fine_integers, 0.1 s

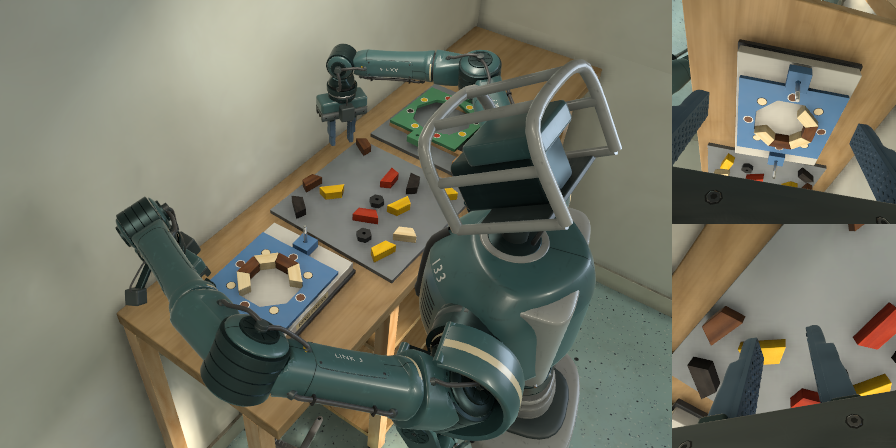R 495 -473 133, 0 1 -100, -75 -66 -1, 35. L 510 157 255, -7 -28 -96, 97 -26 0, 110. Base. Camera 6 758 1139, 27 -66 -70, -93 -38 0
49486,-47309,13336,-28543,12884,103,3469,50990,15733,25503,23347,17945,-3436,11000,0,0,0

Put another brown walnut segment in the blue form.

48952,-53326,11236,-28717,12661,-57,3469,51000,15714,25511,23352,17947,-3429,11000,5,-6,1
